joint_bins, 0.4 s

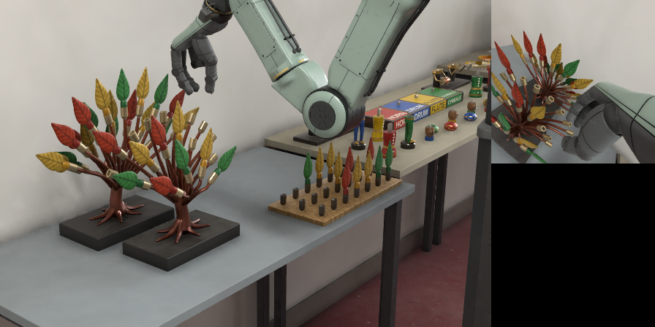R joints 5 19 124 -7 -112 -6, 576 -56 358, -13 -11 -99, 99 -11 -11, 28, tips 19 33 148, 31 79 150, 8 80 150, -14 48 79. Torso joints 751. Camera -334 1429 780, 45 -83 -33, -88 -47 -1

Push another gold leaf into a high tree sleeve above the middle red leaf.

175 118 119 162 128 95 62 128 128 128 128 128 128 128 128 128 128 128 128 128
